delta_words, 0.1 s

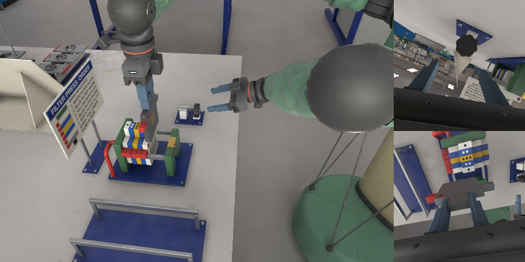R -130 404 546, 0 100 0, 13 0 99, 32. L 38 582 772, -89 37 25, -18 21 -96, 72. Camera 674, -2 68 73, 100 3 0

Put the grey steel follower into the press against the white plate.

R right 6 down 27 away 30 tipaway 0 close 32 L left 14 down 19 away 7 tipnear 9 ccw 2 tipleft 5
